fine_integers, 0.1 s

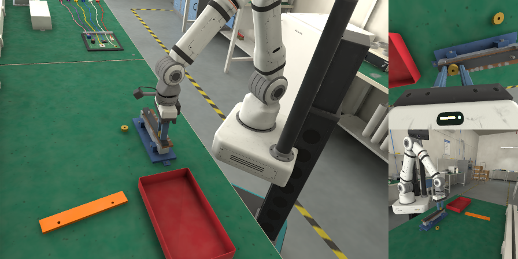R 301 343 81, 0 1 -100, 67 -74 -1, 31. Base. Camera -50 1059 689, 26 -77 -59, -89 -42 15
30125,34347,8063,-29236,-11199,-141,3060,0,0,0

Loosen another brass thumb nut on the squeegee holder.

30131,34368,8039,-30902,-5149,-171,3060,27,0,6
